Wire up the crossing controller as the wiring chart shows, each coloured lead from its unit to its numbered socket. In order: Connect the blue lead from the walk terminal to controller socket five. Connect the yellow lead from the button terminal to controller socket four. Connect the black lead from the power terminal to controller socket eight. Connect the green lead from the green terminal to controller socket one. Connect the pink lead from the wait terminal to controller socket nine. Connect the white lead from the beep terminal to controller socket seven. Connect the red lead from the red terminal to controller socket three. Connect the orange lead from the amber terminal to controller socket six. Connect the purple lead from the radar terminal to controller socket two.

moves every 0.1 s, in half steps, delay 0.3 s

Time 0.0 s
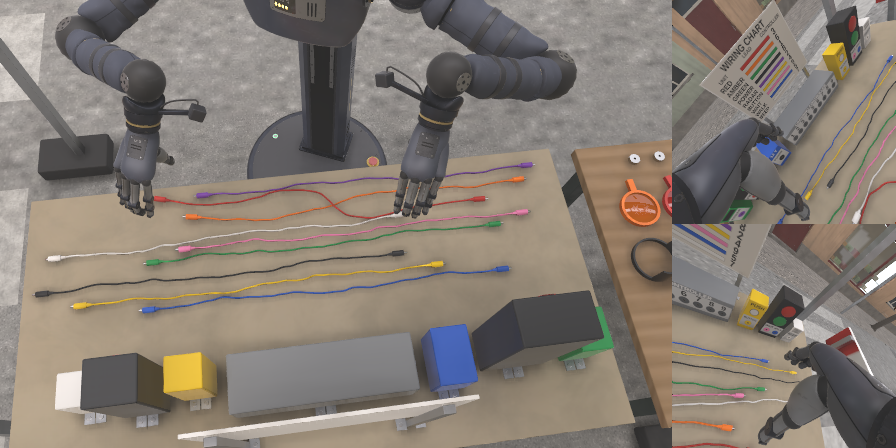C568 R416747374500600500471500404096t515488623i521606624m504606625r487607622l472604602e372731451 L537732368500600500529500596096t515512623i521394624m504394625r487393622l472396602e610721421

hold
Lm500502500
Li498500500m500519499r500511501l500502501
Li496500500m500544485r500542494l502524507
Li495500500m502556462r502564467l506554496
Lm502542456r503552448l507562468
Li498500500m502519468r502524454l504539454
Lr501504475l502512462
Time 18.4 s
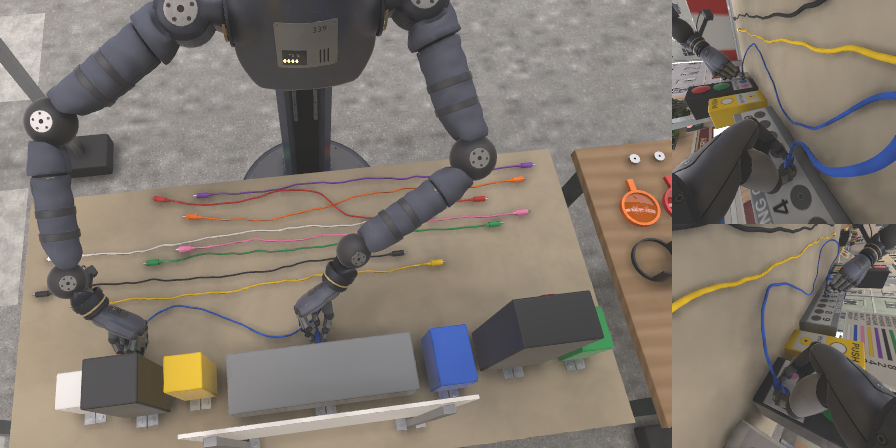C568 R394807300497566425599514508002t515535624i517559625m507545563r490543556l478541551e367730399 L494807311513562423599486505002t515465624i516441624m506455563r490457556l478458551e574747390

Rt501518493i503481492 Lt500480492i503519492
Rt501520492i504479491 Lt500478491i504521491
Rt501521491i504478490 Lt500477491i504522491
L504502491
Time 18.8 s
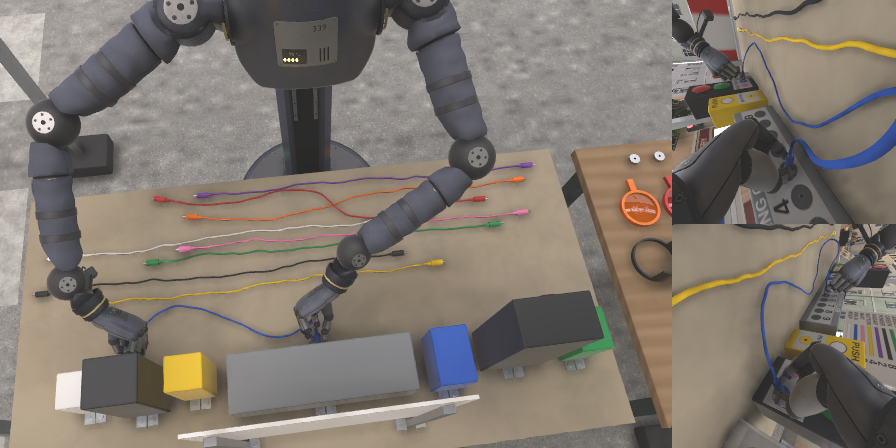C568 R394807299497566425599514508001t516536624i516558625m507545563r490543556l478541551e368730398 L494807310513562423599486505001t515464624i516441625m506455563r490457556l478458551e574746389

R501500488 L503504488
R501502484 L504504483
R502502482 L506504480
R502502482 L507504478
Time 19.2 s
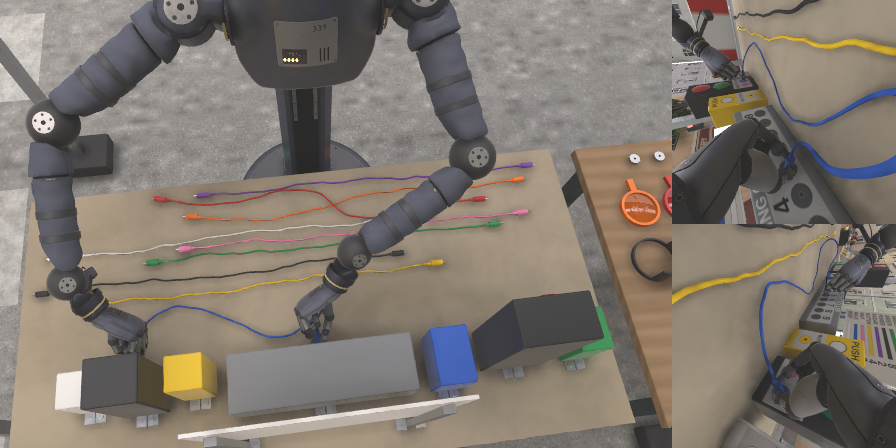C568 R393807299497566425599514508000t516536623i519558625m507545563r490543556l478541551e368730398 L494807310513562423599486505000t515464624i519442625m506455563r490457556l478458551e574746389

hold
hold
L504506483
hold
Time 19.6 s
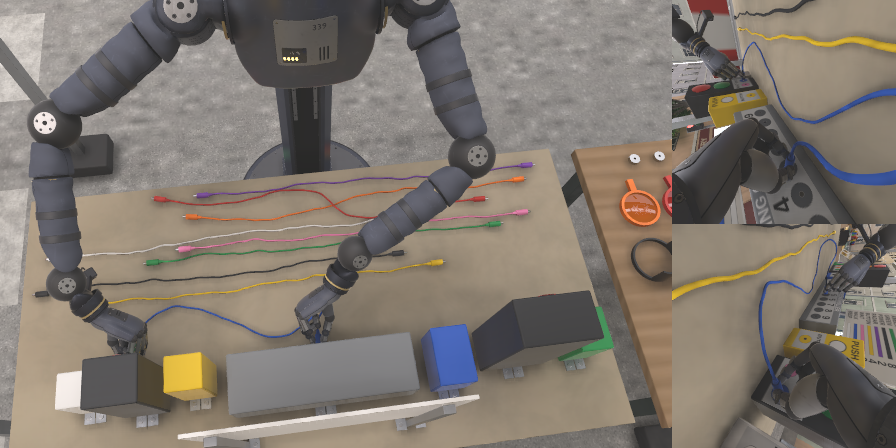C568 R393807299497566425599514508000t516536623i519558625m507545563r490543556l478541551e369730397 L495806309512562423599486505000t515464624i519442625m506455563r490457556l478458551e573745388

hold
R501502491 L502504489
R501500496t500516495i501483493 L501500496t501483493i501516493
R501502496t500505498i500494498 L501500496t500494498i500506498
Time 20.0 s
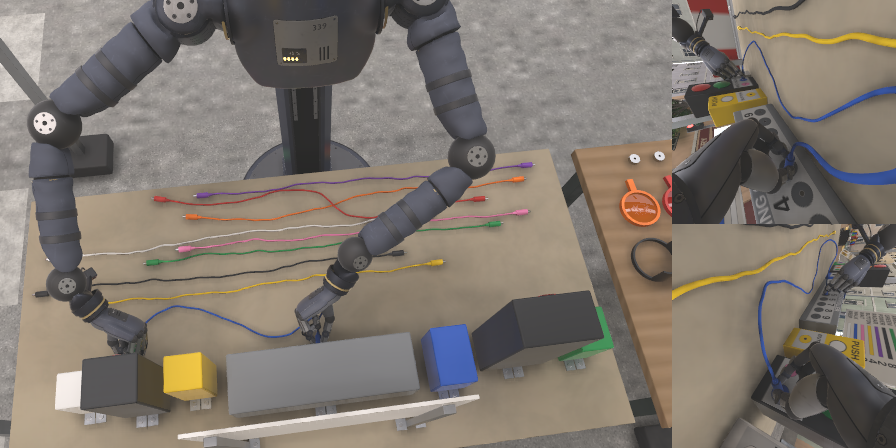C568 R393807299497566425599514508000t516536623i519558625m507545563r490543556l478541551e369730397 L495806309513562423599486505000t515464624i519442625m506455563r490457556l478458551e573745388

Rt500499500i500501500 Lt500501500i500499500
Rt500498500i499502500 Lt500502500i500498500
Rt500497500i500503500 Lt500503500i500497500
Lt500504500i500496500
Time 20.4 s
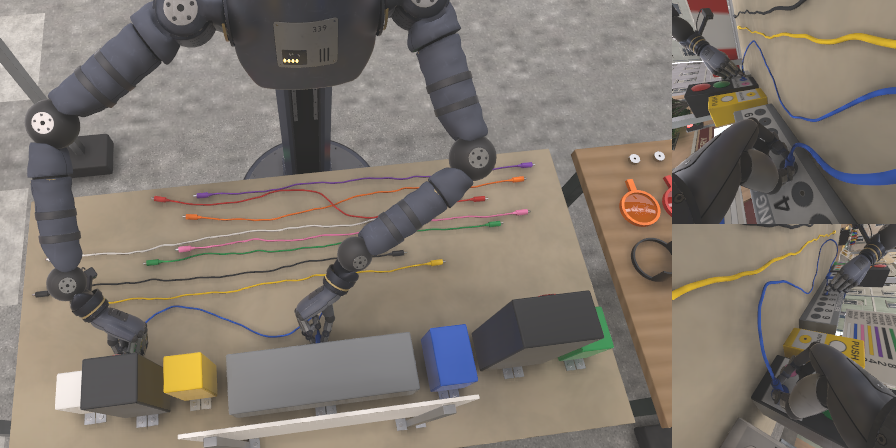C568 R394807299497566425599514508001t516535624i519558625m507545563r490543556l478541551e368730398 L495806309513562423599486505001t514464624i519441625m506455563r490457556l478458551e574746389

Ri500502500
Li500499500
Ri499501500m500499502r500499501l500499501 Lt500502500
Rt499498500i498502500m500499505r500499502 Lm500500501r500500501
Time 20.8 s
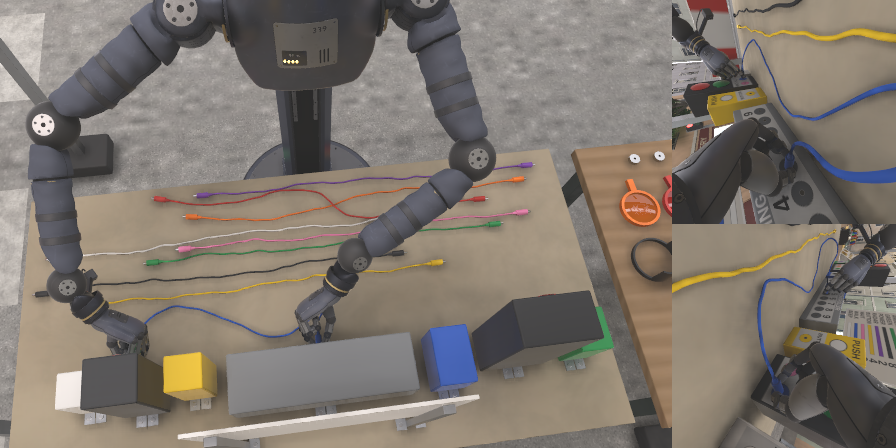C568 R394807298497566425599514508006t516532623i519561625m507545563r490543556l478541551e368730398 L495806308513562423599486505006t515468624i519437625m506455563r490457556l478458551e574745388

Rt499498501i497502500m500498507r500498506l500499504 Lt500501500i498500500m500501505r500501502l501502503
Rt499498501m500499507r500499504l501499504 Lt500501500i497499500m500502507r500502506l501502506
Rm500500506r500498507l501499506 Lm500501507
R501500503t500499500r500499505 L499500504r500501504
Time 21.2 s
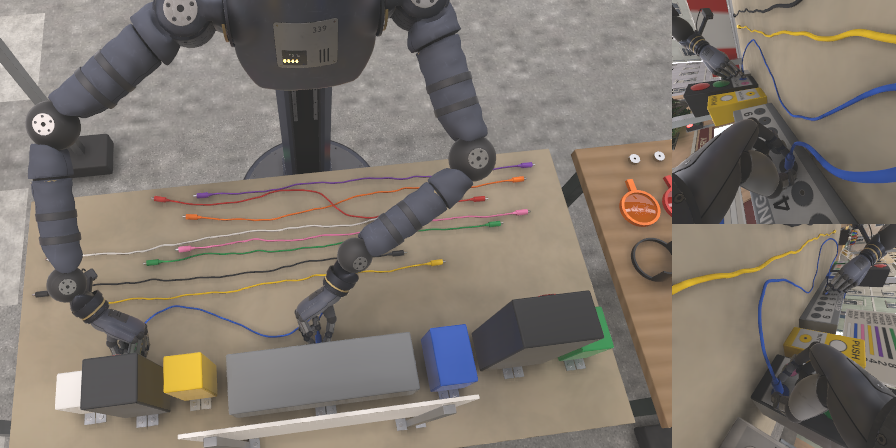C568 R394807298497566425599514508007t516532623i518563625m507544565r490542556l478541551e368730398 L495806308513562423599486505009t515470624i519437625m506455563r490457556l478458551e574745388

R498500513503498499500l501500504 L499502516504496501500r500501503l500500502
R495502526504496501500m500500502r500500502l500500502 L497502527509490501500m500500502r500501503l500500502
R494502527 L495502528509490501500m500500502r500501503
R494502523502496501500 L496502524509492501500m500500502r500500502l500500502
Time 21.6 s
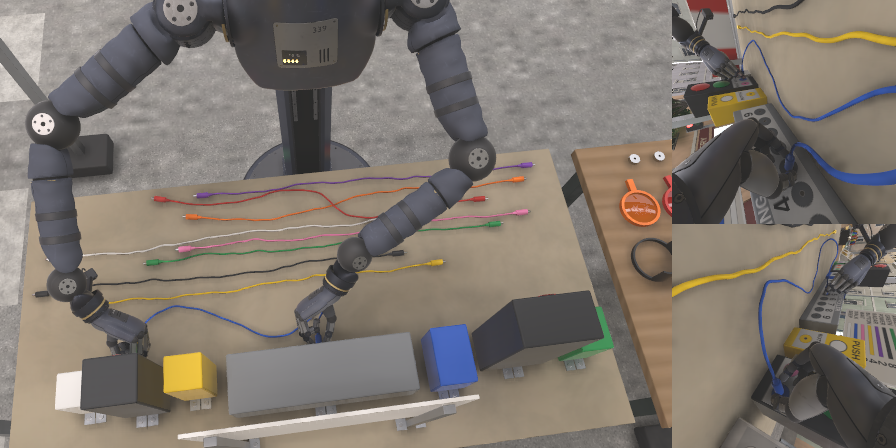C568 R394807299497566425599514508010t515529624i516564625m507544573r490540564l479539558e368730398 L495807309513562423599486505009t514471624i516436625m506457571r490459562l479461557e574746389

R499500512 L499500512m500500502
R501500503 L501500503r500500501
hold
Rt500504500i500497500 Lt501497500i500503500
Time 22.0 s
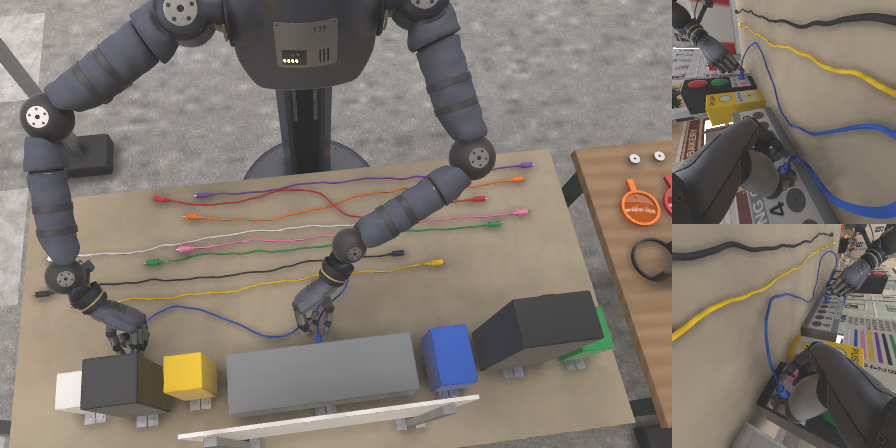C568 R392808304499567426598514511010t515529624i516564625m507543574r490540566l478539559e366729401 L494807315518567428598486511009t514471624i516436625m506457573r490460565l478461559e574747390

Rt500503500i500498500m500500499 Lt501498500
Rt501508498i501493498m500500498r500500498l501500499 Lt501493498i501507498m500500498r500499498l501500498
Rt500501500i500499500m499500500r500500501l501500500 Lt501500500i500501500m500499500r500499500l501500500
Rt500505499i500495499m500500499r500500499 Lt500495499i500505499m500500499r500500499l500500499
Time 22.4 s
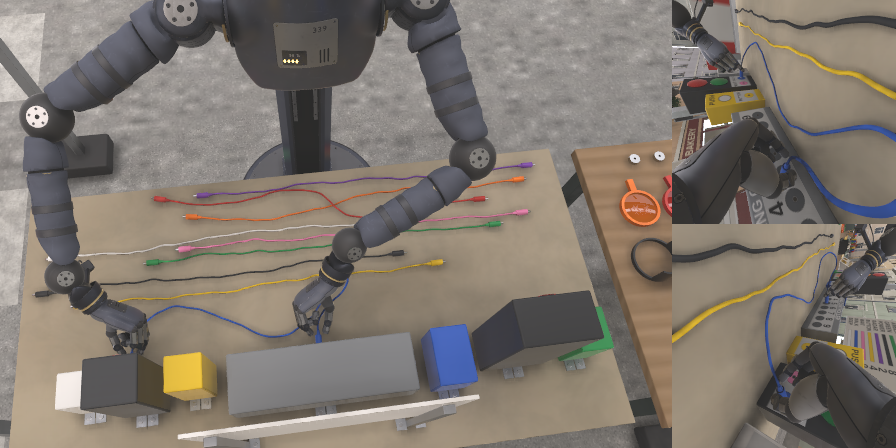C568 R393808304499567426598514511008t515530624i516563625m507543574r490540566l478539559e366728401 L494807315518568428598486511008t515469624i516437625m506457574r490460566l478461560e574747390

Rt499498501i499501501m500500501r500500501l500500501 Lt499502501i499499501m500500502r500500501l500500501
Rt500502500i500498500 Lt500499500i500502499m500500501
Rt500497501i500503501 Lt500494499i501507498m500500498r500500498l500500498
Rt500504499i500496499m500500499r500500499l500500499 Lt500500501i500501500m499500500r500500501l500501500
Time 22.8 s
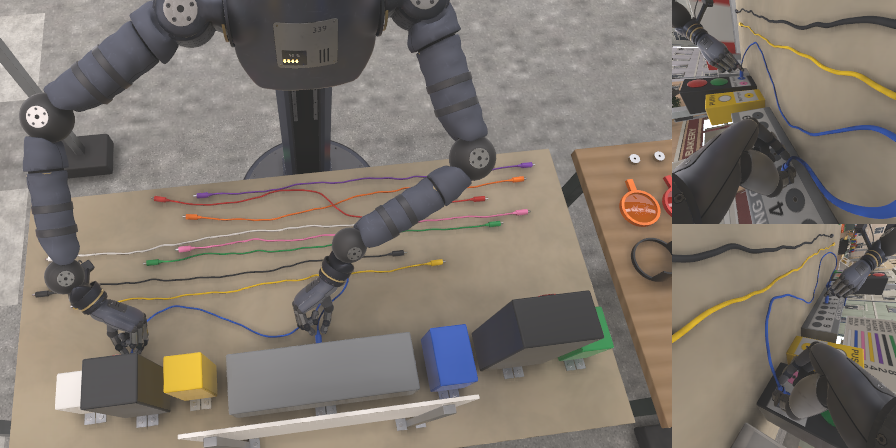C568 R393808304499567426598514511001t516535623i516559625m506543573r490540565l479539559e366728401 L494807315518568428598486511002t516466623i516441625m507456573r490460565l479461559e574747390

Rt500501501i500499501m499500500r500500501l501500500 Lt500497499i500503499m500500499r500500499l500500499
Rt499504500i500497500r500500501 Lt501492497i501508497m500500497r500500498l500499498
Ri500497501m500500501r500500501l500500501 Lt501487496i502511496l501499497
Rt500504500i501495500 Lm500500497r500500497
Rt500501500i500498500 Lm500500497r500500497l501499498
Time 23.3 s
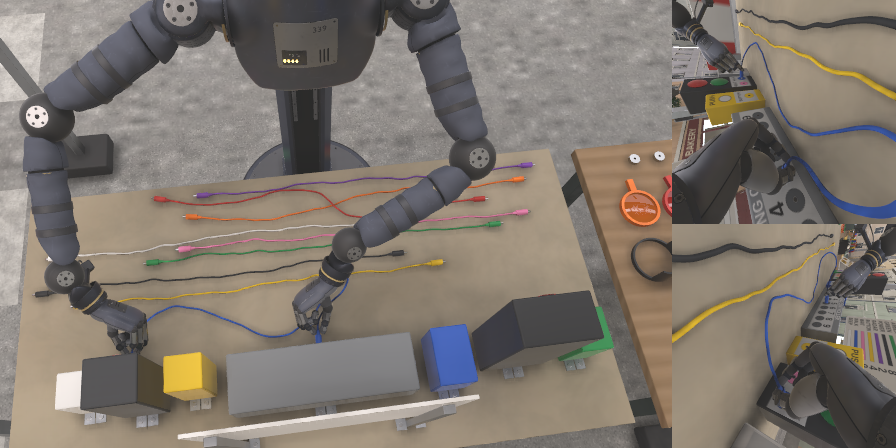C568 R393808304499567426598514511000t515535624i516558625m507543573r490540565l479539559e366728401 L494807315518568428598486511000t515464624i516444624m506457573r490460565l479461559e574747390

Rt501506498i501493497m500500499r500500498l500500499 Lm500500497l500500498
Rt501512496i502488495m500500497r500500497l501500497 Li502511496m500500497r500500497l500500498
Rt502517494i503484493 Lm500500497l500500498
Rm500500497r500500497l501500497 Lt501489496m500500497r500499497l500499498
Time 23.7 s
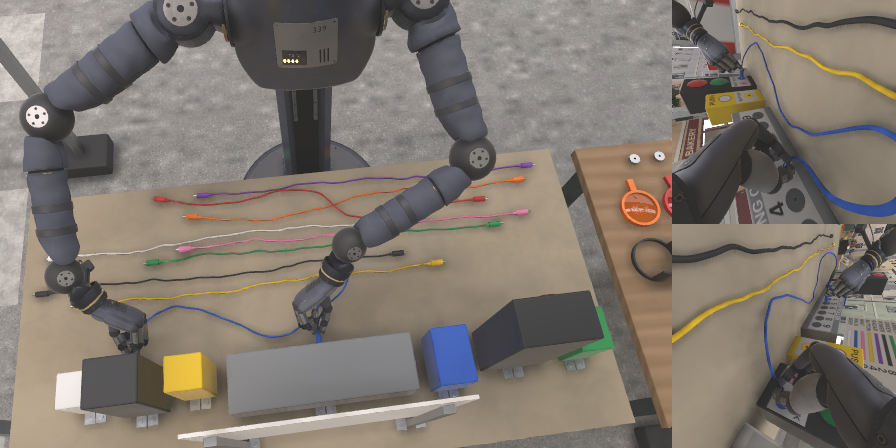C568 R393808304499567426598514511000t515537625i516556626m506543574r490540566l479539560e366728401 L494807315518567428598486511000t515462623i517445624m506456569r490460562l479460556e574747390

Ri503485494m500500497r500500497l501500497 Lm500500497l500499498
R501498498m500500497r500500497 L498500499m500499498
R501496496m500500497r500500497l500500498 L498500496m500499498r499499499l500499499
R500496493m500500497r500500497l500500498 L501500496r499499499l500499499
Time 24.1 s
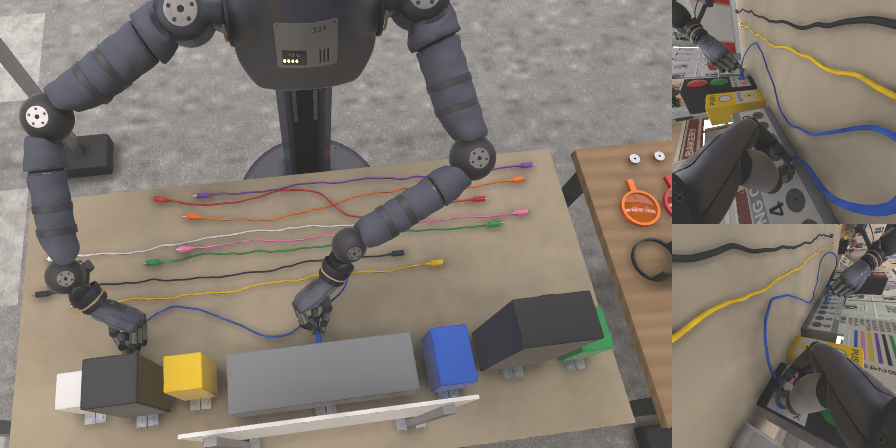C568 R393808304499567426598514511000t515539624i516555625m506543572r490540564l479539557e366728401 L494807315518568428598486511000t516462623i517446624m507456566r491460559l479460553e574747390

R501498488 L503500492
R502498482m500500497r500501498l500501498 L507500486r500499499
R503498478 L509500479
R505498472 L510502471
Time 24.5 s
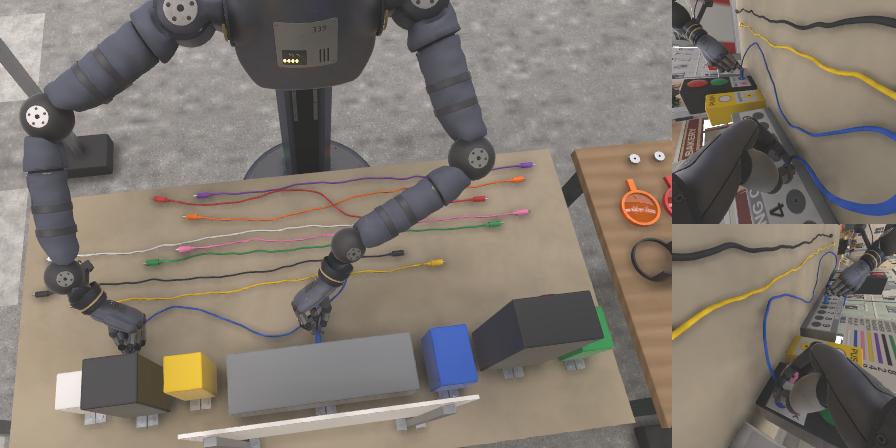C568 R393807304499568426598514511000t516539624i518555625m506544568r490540560l479539554e366728401 L494807315518568428598486511000t516462623i517446624m507455563r490458557l478458551e574747390

R503500466m500501498r499501498l500501499 L511502466
R504500462 L516504462
R506498463498502499500
R504498476t497511496i500488496r500502499 L509504482
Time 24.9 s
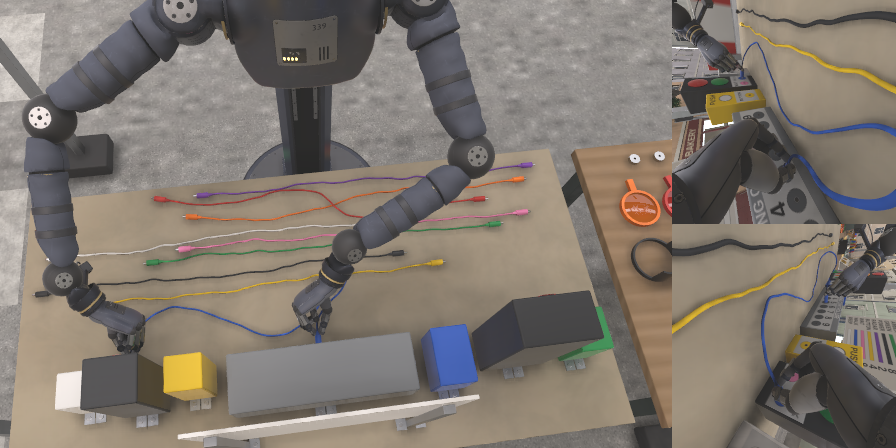C568 R393807303499568427598514512000t518539624i518555625m506544565r491541558l479540552e367729399 L494807314517568429599486510000t517462623i517446624m507455563r490457556l478458551e573746389

R503500488t496507498i499493498m500500501r500501501l500500501 L505504496e505502503
R502502489t497508497i500492497m500500503r500500502l500500502 L504504498e505502503
R501500488t497507498i500493498r500499503 Le502500501
R501498488m500499503l501499502 L503502495
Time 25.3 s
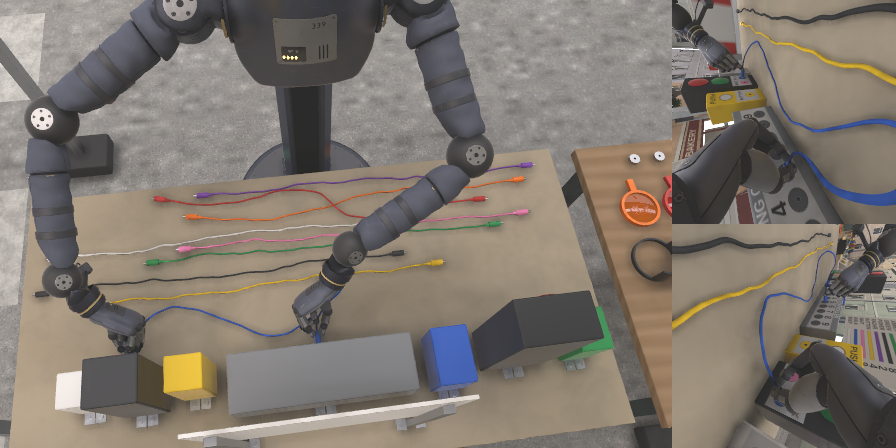C568 R393807302499569427598514512000t519539624i518555625m506545563r490541556l478541551e368729398 L494807313517568428599486510000t519462623i517445624m507455563r490457556l478458551e573746389

L503502492
hold
hold
R499498490 L502502497
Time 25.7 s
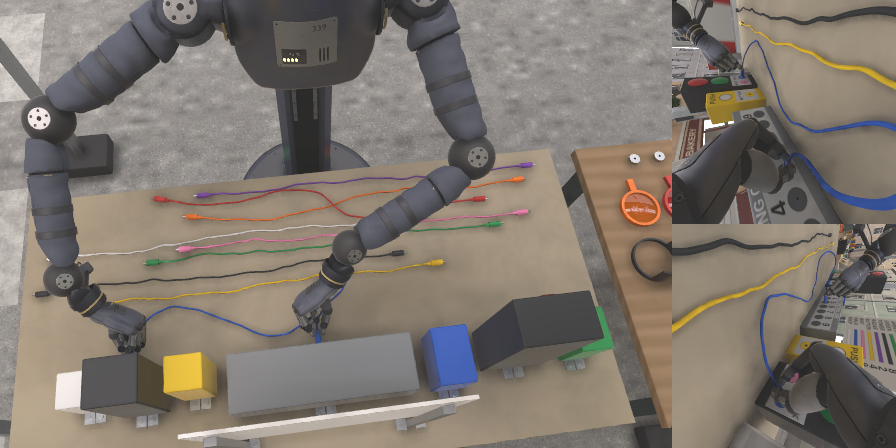C568 R393807303499568427598514512000t518538625i517555626m506544567r490541559l478541554e367729399 L494807313518567428598486511000t517462623i517445624m507455563r490457556l478458551e574746389

R498496492t498508497m500500501r500500501l500500501 L502502501
R501496488 L503502495
R503496481 L506502487
R502496472 L510502478
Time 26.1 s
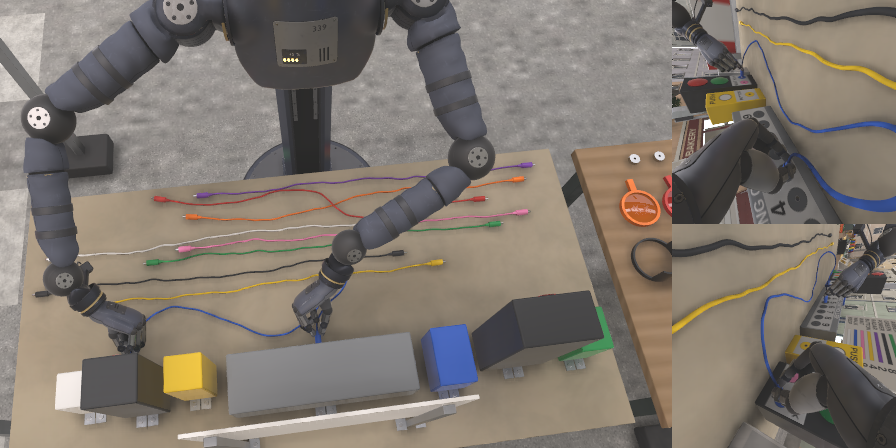C568 R393807303499568427598514511000t518538625i517555626m506543567r490541559l479540554e367729400 L494807313518567428598486511000t517462623i517445624m507455563r490457556l478458551e574746389

R503498463 L514504468
R503498459 L515504464
R502498458 L514504461
R498504477 L508504477
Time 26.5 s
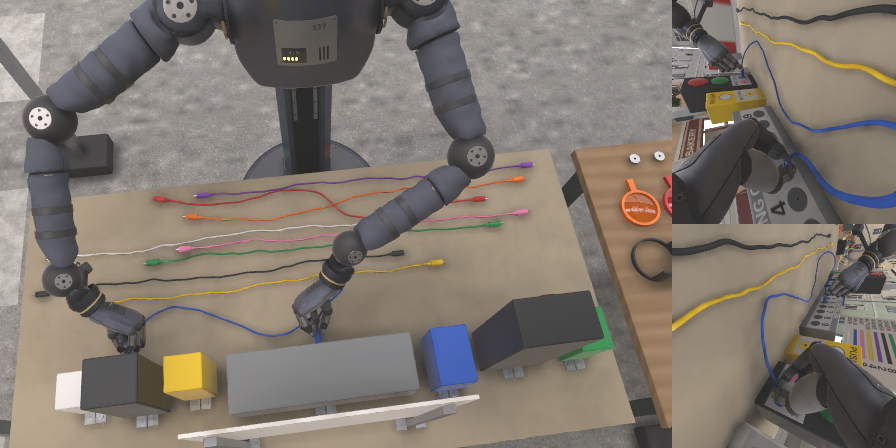C568 R393807303499568427598513512000t518538624i517554626m506543568r490541560l478540555e367729399 L494807313517568428599486510000t518462623i517445624m507455563r490457556l478458551e573746389

R499504494 L503504495
R499504497 L503504499
R498504496 L502502497
hold
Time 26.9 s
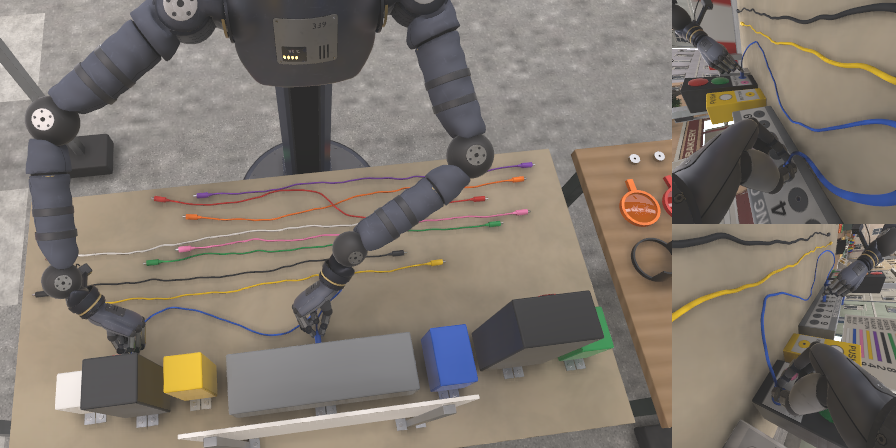C568 R393806302499568427598513512000t518538624i517555626m506543568r490541560l478540555e368729398 L494807313517568428599486510000t519462623i517445624m507455563r490457556l478458551e573745388

hold
R502502497 L502502497
R500500500t499505499i501496498m500500501r500500501l501500501 L502500501t499492497i501508497m500500502r500500501l501501501
R501498503t499498499i500503499m500500502r500499503l500500502 L501498503t498501500i499499500m500503504r500501504l501502503
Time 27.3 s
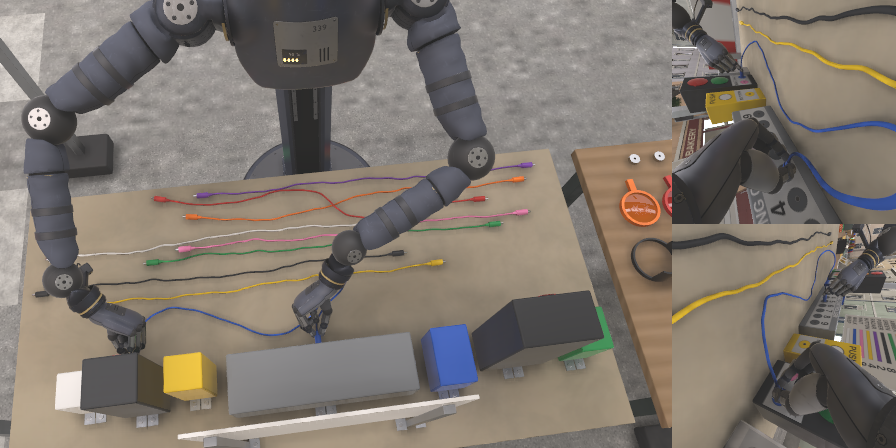C568 R393806302499568426598514511000t517538624i516555626m506543568r490541560l478540555e367729399 L494807313517568428598486511000t517462623i517445624m507455563r490457556l478458551e573746389

R499494504t498492500i499509500m500500502r500499505l500500503 L499494504t498508501i498492501m500501509r500502509l501503506
R498484511500504500500t498491500i498510500m500500502r500499505 L503482514500498500500t498509501i498491501m500501506l500501505
R496476517498508499500m500500502r500500502 L507470522499494502500t499508501i499492501m500500504l500501503
R492476519497516498500t500497500m500500502r500500501l500500501 L510470524496486502500m500500502r500500502l500500502
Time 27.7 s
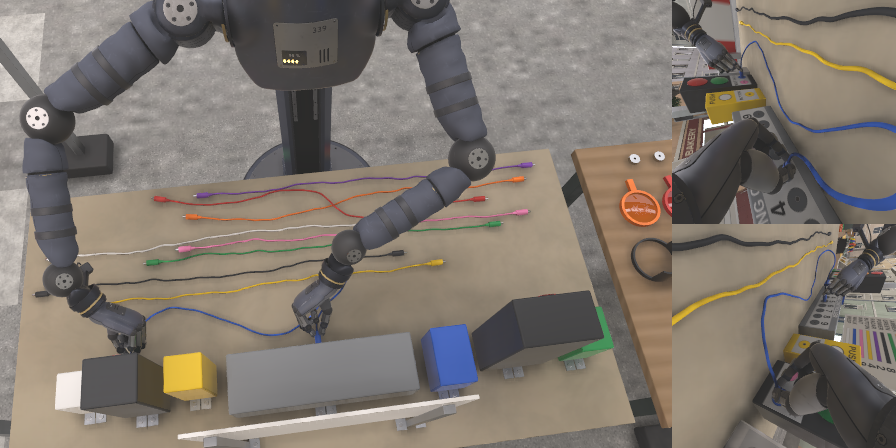C568 R393806302499568426598514511000t516536624i516556625m506544569r490541562l478540556e366728400 L494807314518568428598486511000t517463623i516443625m507457565r490458558l479459553e574747389

R491480518498524496500i500501500m500500502 L518472524493476503500t500501500i500499500m500500502r500500501l500500502
R488482518496530495500m500500502 L527474528489470505500m500500502
R484482520496532495500m500500502l501499501 L535476531488468507500m500500502l500500502e518532534
R481484525496534495500 L543478533487466506500e518530534
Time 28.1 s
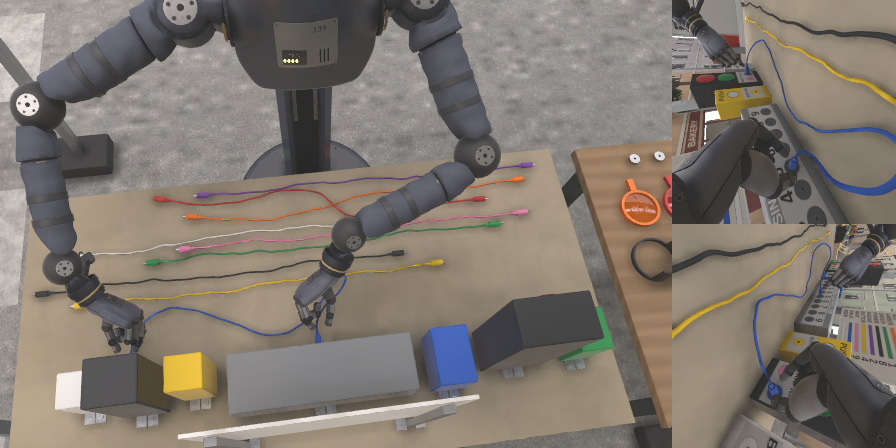C568 R392802305494567426599513504011t515529624i515565625m507544572r490540566l478540558e362725405 L495802317521567429598487517010t515471624i515435626m507457571r490460565l479461557e577748391

R478486526493534496500 L548482537486466503500m499499502
R473490525493534496500 L554486538486466503500
R471492526493534496500 L559488537488466504500
R471496526496534495500 L564492538489466502500
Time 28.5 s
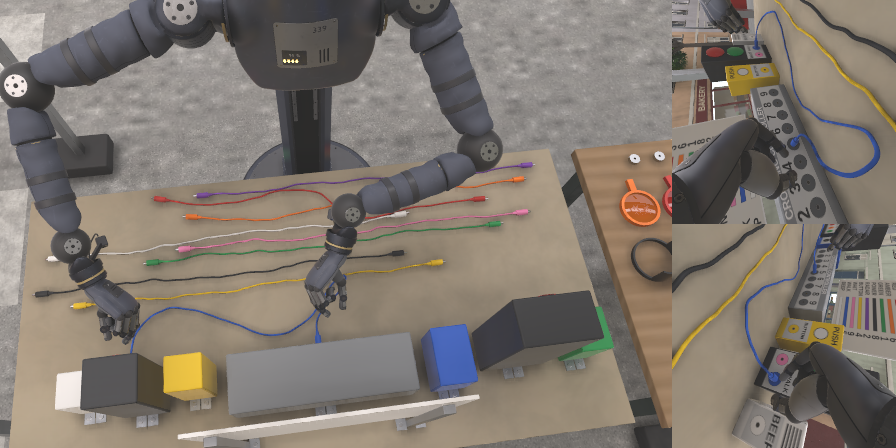C568 R388798310479565427597509480011t515529624i515565625m507543574r490540566l479539559e358720412 L503796324535562430591494540010t515471624i515435626m507457573r490460566l478461560e581755399

R469498525496534495500 L568496538492466502500
R467498524495534497500 L571498538492466502500e522512536
R467500524495534497500 L573500539493464503500e523508534
R467504524496534495500 L574504537495464504500e521508533
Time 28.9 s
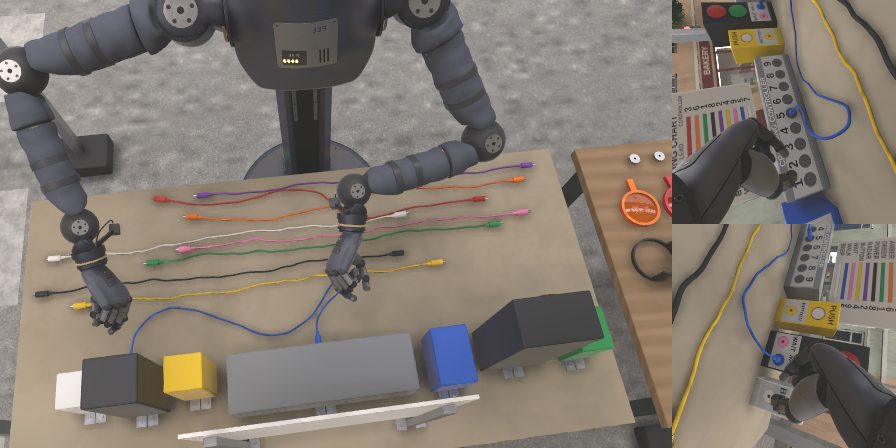C568 R380796316461563433587504452011t515529624i515565625m507543574r490540566l479539559e355718420 L519793334553557437576502565011t515471624i515435626m506456575r490460566l478461560e586761408

R468506522498534496500 L575508536498464503500
R468508522498534496500 L571510533501464506500
R469510520499534494500 L568512531503464507500
R472512517499534494500 L565514529503466507500
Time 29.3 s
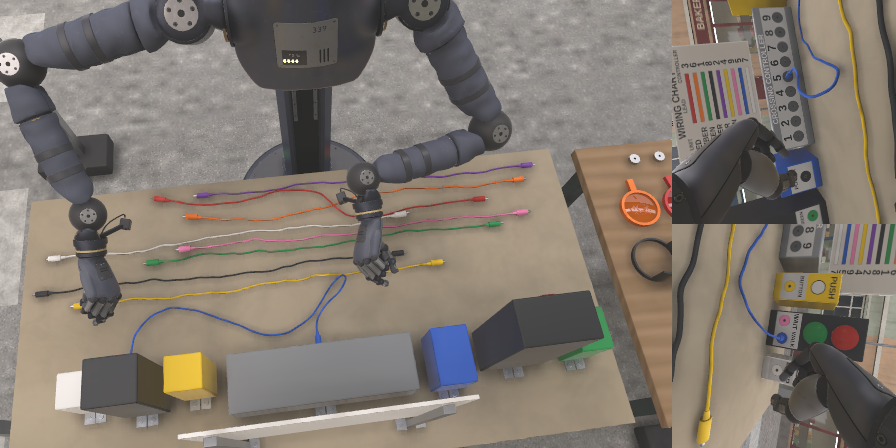C568 R372797322446563444572499430011t515529624i515565625m507543574r490540566l479539559e353717423 L536793343566556450556507583011t515471624i515435626m506456575r490460566l478461560e591763416

R476514515499534494500 L560518526504466508500
R477516513501534496500 L553520521503464509500e503504514
R479518513499534497500 L548522518502464508500e499504509
R484520509498534496500 L540526515502466508500
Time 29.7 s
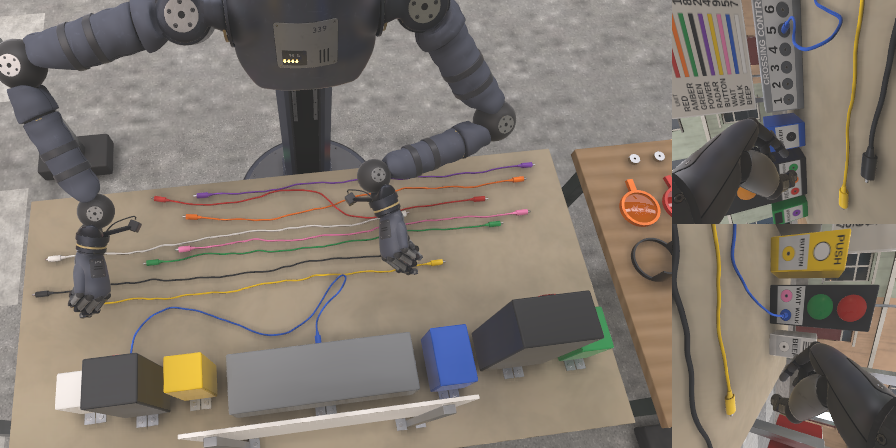C568 R365799327437565457554496416011t515529624i515565625m507543574r490540566l479539559e353718424 L549796349573560468535508593011t515471624i515435626m506456575r490460566l478461560e595764423

R487518506498532496500 L530526513501468506500
R491516503498526496500 L520522506499474504500
R494514501498522496500 L512520503498478503500
R497512501498516499500 L506518502499484502500
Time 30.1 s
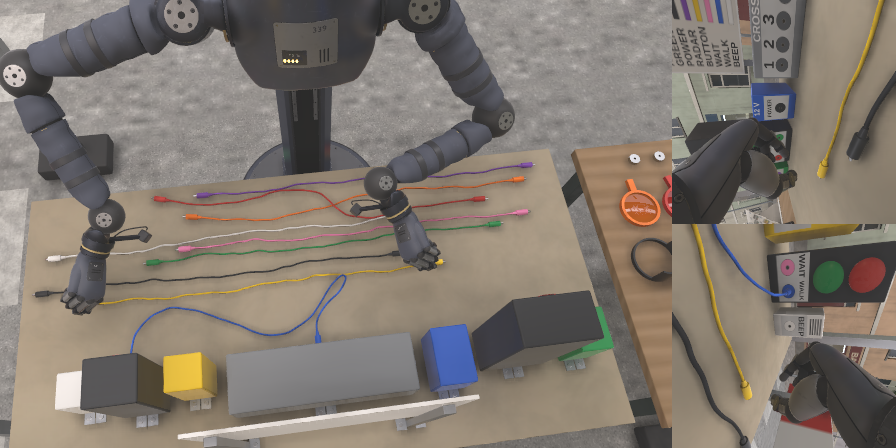C568 R360803330430567475527493404011t515529624i515565625m507543574r490540566l479539559e355721421 L561802355574566491505508600011t515471624i515435626m506456575r490460566l478461560e595765427

R500512500500508500500 L503516499500492500500
R500506500500504500500
hold
L499500502
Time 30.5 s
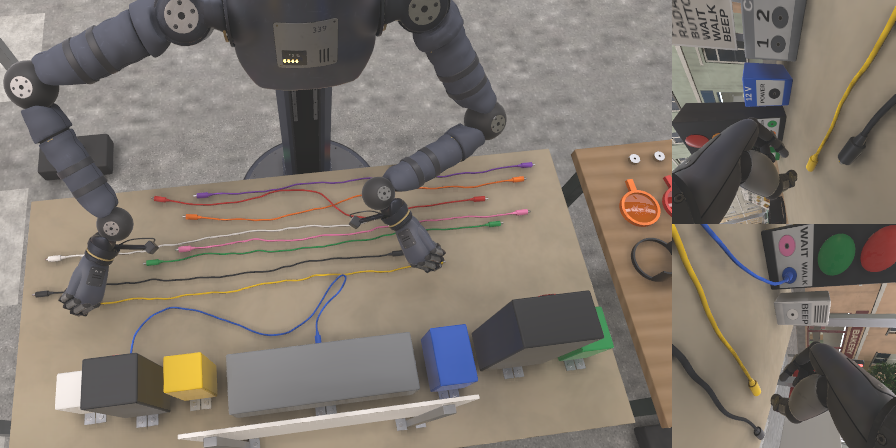C568 R359806331428568485513491401011t515529624i515565625m507543574r490540566l479539559e357725417 L564806356573568502490508599011t515471624i515435626m506456575r490460566l478461560e591768427

R500500500
R500502500 L502502501
R499510504500496500500 L503510502
R500518507500494500500 L505518503
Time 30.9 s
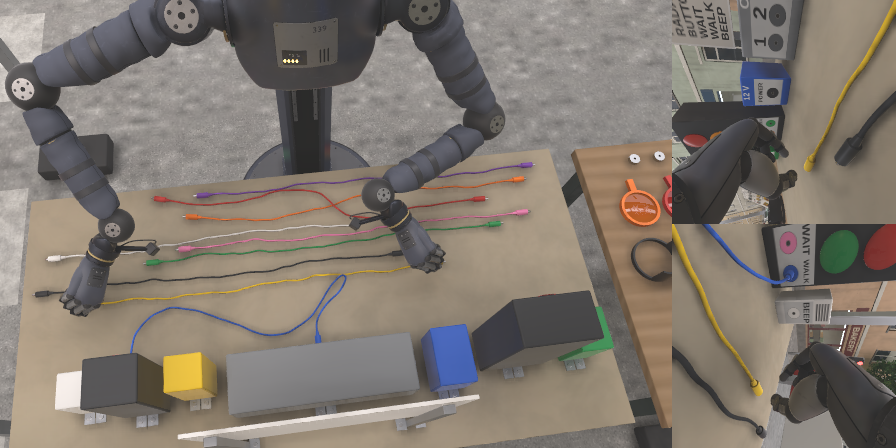C568 R359807331428568486512491401011t515529624i515565625m507543574r490540566l479539559e357726417 L564807356574568502490508599011t515471624i515435626m506456575r490460566l478461560e591769427

R499524509500496500500 L505524503
R499528504500496500500 L503528502
R501528503 L502528501
R499524502t500503500i500496500 L502524501t500497500i500505500
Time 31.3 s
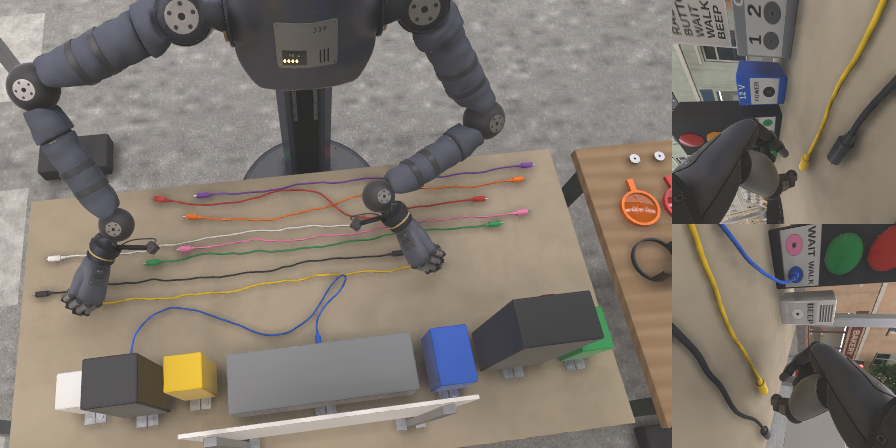C568 R359810332429568484514491401011t515529624i515565625m507543574r490540566l479539559e357726417 L564810356573568502490508599011t515471624i515435626m506456575r490460566l478461560e591769428

R500520500t500504500i500495500 L501520503t500496500
R502514501 L499514502t500496500i500506500
Rt501504500i501495500 Lt501496500i501506500
R500504500i501495500 L503504499500498500500i501506500
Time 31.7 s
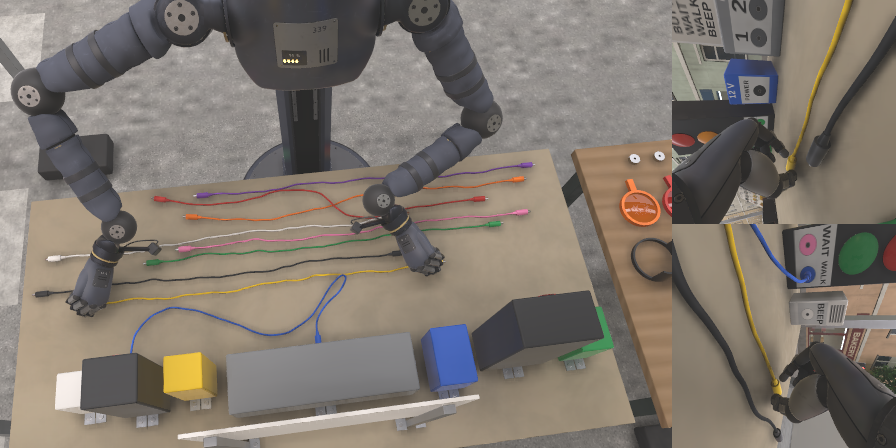C568 R359815332429568483515491402009t515530624i515564625m507543574r490540566l479539559e358729416 L565815357574568502490508599008t515470624i515437626m506456575r490460566l478461560e590770429

Rt502503500i501495500 Lt502496500i500501499
Ri500496498 L503504499500500500500t503492498i501510497m500500499l501500499
Rt504513496i502487495m500500498r500500498l500500498 Lt504483495i503518493m500500497r500500497l501500497
R498500499t505521492i504480491m500500497r500500497 L500500500t506477491i505525489
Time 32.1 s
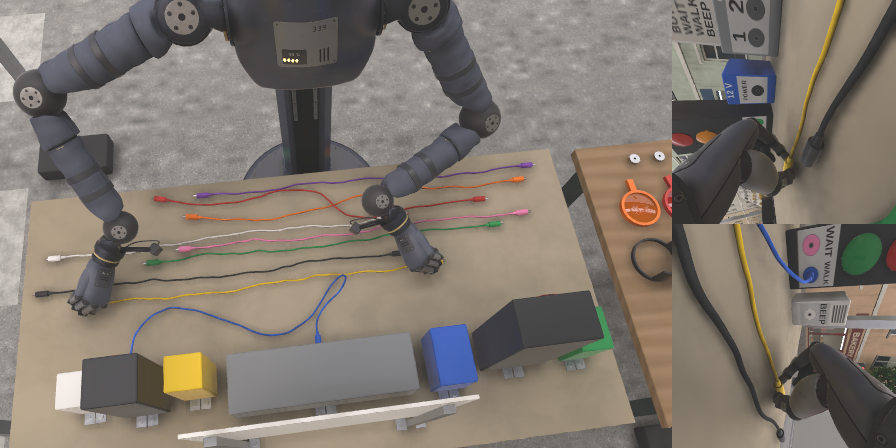C568 R359816332429568483516491402004t513533624i516559626m507544574r490540566l479539559e359730416 L565816357573568502489509599004t512468624i516442626m506456575r490460566l478461560e589771429

R501484498t505524490i504479490l501500497 L498484499t505477491m500500497r500500497e507492493
R507468500500498500500t504524491i503478490m500500497r500500497 L496468499500502500500t505476491i505525489m500500497r500500497l501500498
R512462501501488503500t504519494i499481492m500500497r500500497l501501498 L489462498501512498500t503483494i503518493m500500497l501500498
R516462501502478504500t506512497i500488496m500500497l500500498 L483462496502522497500t503489497i502511496m500500497r500500497l501500498
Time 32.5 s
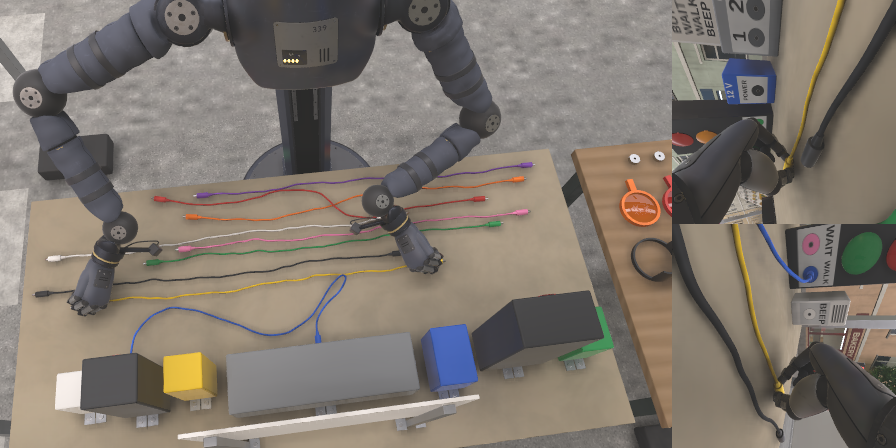C568 R359816332429568483515491402001t514534624i520557625m507544572r490540564l479539558e359730416 L564816357573568502489509599001t513466624i516443626m506456572r490460563l479461557e589771429

R525462502504472505500t506510497i501491497m500500497r500500497l500500498 L476462496502530497500m500500497r500500497l500500498
R533462501504468508500m500500497l500500498 L468464493505534496500m500500497l500500498
R543466497504466508500m500500497r500501497l500501498 L460468488503534495500t502488496m500500497r500499497l500500498
R550472497503464507500t502511497m500500497l500501498 L453472483503534495500
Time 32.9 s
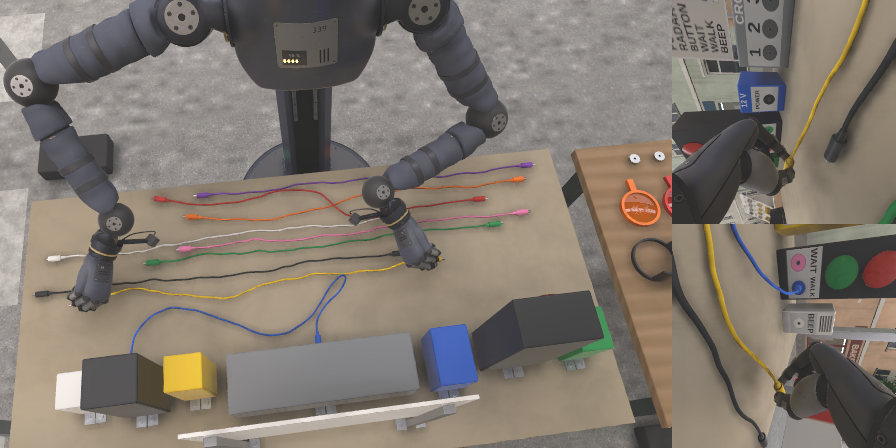C568 R362808332430567476527493404001t513534624i516557625m507544569r490540561l479540555e356725419 L562808356574567494501508600002t513467624i516443626m506456569r490460560l479461555e592768428

R555478496502464508500 L447476482503536495500m500500497l500499498
R559480494502466508500t501511497m500501498r499501498l500501498 L443480481502536497500e500488476
R563484492503466507500 L440486479502536497500m500499497r499499499
R566488491503466507500 L437488475502536497500
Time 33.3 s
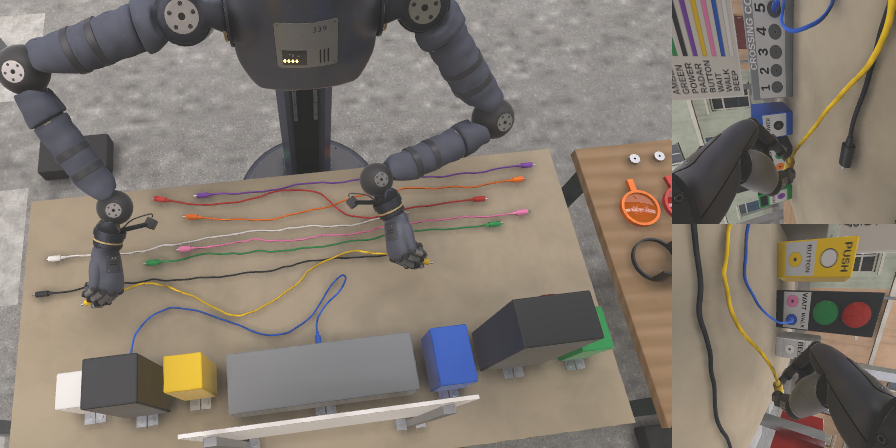C568 R372801331434564459552498414002t515534624i516557625m507544565r490541558l479540552e354720422 L552801352573564476528504596002t514467624i516444625m506456566r491459557l479461553e595765426

R570492489503466507500t500511497m500500499r500502499 L437492472503536495500r499499499l500499500
R569496486504466508500 L438496470503536495500t502485495i502513495r500498499
R569500486506466506500 L438500470504536498500t502486496i502512496
R570502485506466506500t501512496i502489496e510504471 L439502469504534498500t502484495i502514495e487486465
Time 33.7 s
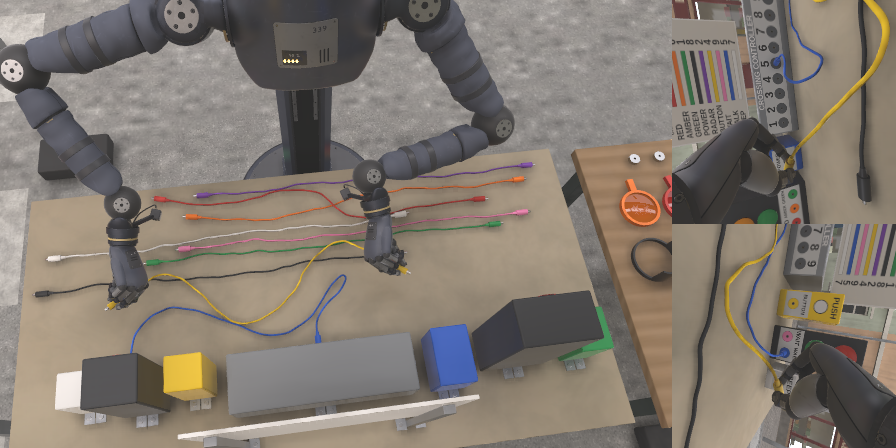C568 R387797329443561444572503431003t515534624i516557625m507545564r490541556l478541551e354720422 L538797346566562458553501585003t514467624i516444625m506455563r490458556l479460551e593763420

R567504482506466506500t501515495i502487495 L439504466507534497500t503481494i503517494
R564506480506466506500t501511497i501491497 L442506464507536497500t503479493i504519492
R562512479507466507500t502513496i502488496 L445510463507536497500t503477492i504522491
R557512476507466507500t502512496i502489496 L452512463507536497500t504476490i501524488
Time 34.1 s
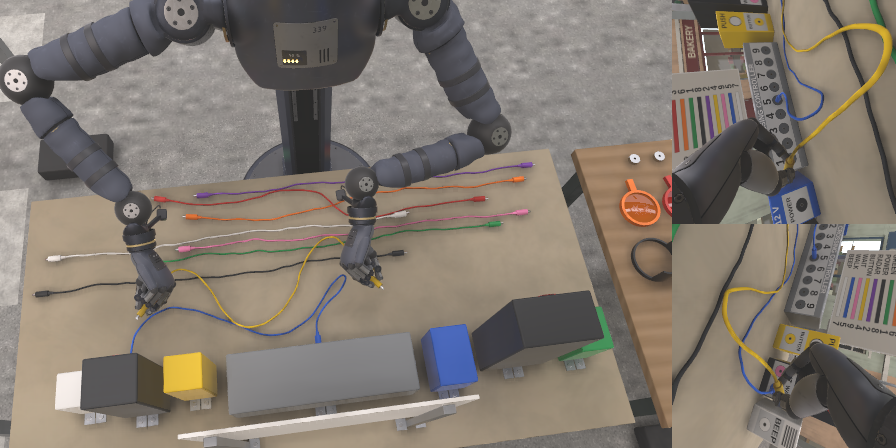C568 R403797325456560433587510452002t514534624i516557625m507545563r490543556l478541551e356721417 L524798339555562444574496568003t513467624i516444626m506455562r490457556l478459551e590762414

R554514474507464507500t502511497i502491497 L458512462507536497500t508479491i496523488
R548516472507466507500t502513496i502488496 L463516461507536497500t513479492i502524489
R539516471506468506500t502516495i502486495 L469518460507534497500t514477492i504522490
R532516471506468506500t502514496i502488496 L477518463505532496500
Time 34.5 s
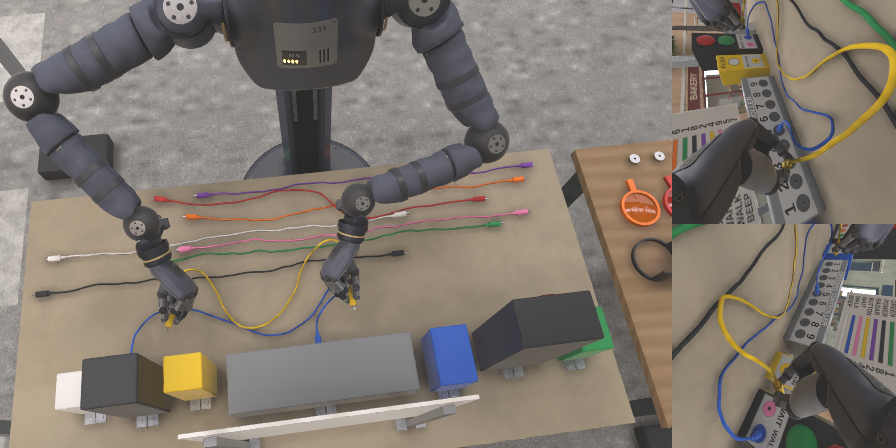C568 R417800320471562427596517477002t514534624i516557625m507545563r490543556l478541551e360722408 L511800330540564434589491545000t506464623i517444626m506455562r490457556l478459551e587758406

R522516471506474506500t502511497i502491497 L485514468504528498500
R512512475504480505500t502512496i502489496 L492512473503522499500
R510512478t502510496i501490496 L498512474t508478492i503519492l500499499
R508512481 L498512477500504500500t506485495i502512496
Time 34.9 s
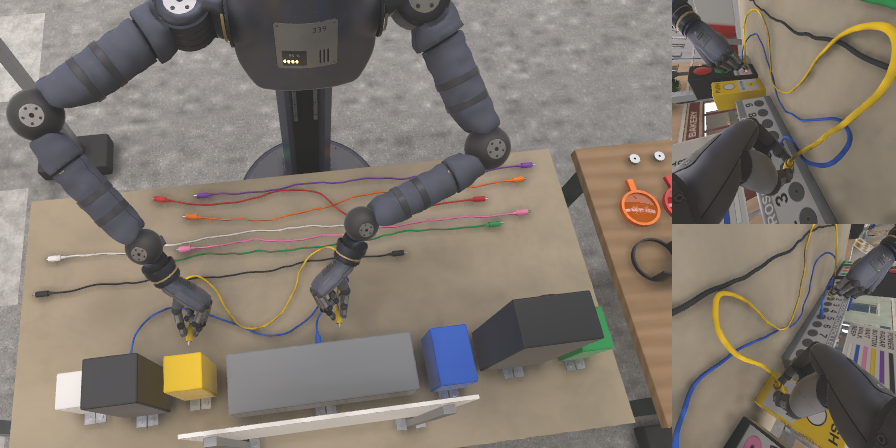C568 R425804313487564424597523502002t514534624i517557625m507545563r490543556l478541551e367717395 L504804322525565428597486521001t511466624i516445626m506455562r490457556l478459551e584751398

R504508491t502511497i501491497 L499508487t503487496i501509497
Lt501487496
R500500500 Lt500488496i502511496
hold
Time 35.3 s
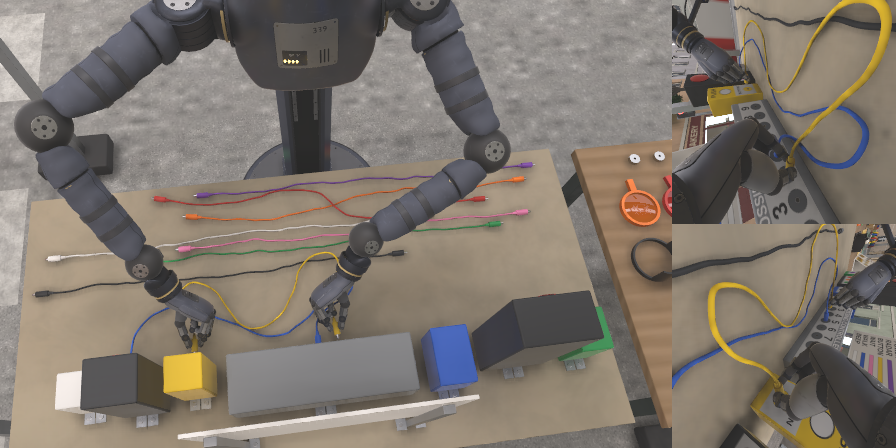C568 R427806308490565424597524509002t514533624i517557625m507545563r490543556l478541551e373714387 L504806317519566427598486513002t516467624i516444626m506455562r490457556l478458551e582748394

hold
hold
R502500494504500501500 L500498493500508500500
R503500488509502501500 L502498487498516499500
